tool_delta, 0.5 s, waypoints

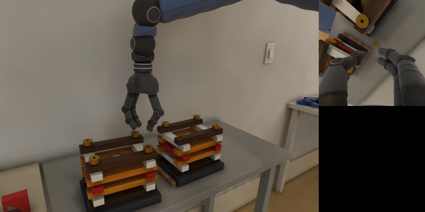R -50 293 707, 0 100 -5, -87 2 49, 31, tips 0 -28 177, 15 26 178, -15 26 178. Base. Camera 456, 1 31 95, 100 -2 0

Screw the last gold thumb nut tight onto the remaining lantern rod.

R502515620499501523501t500500500i500500500m500500500 B500500500
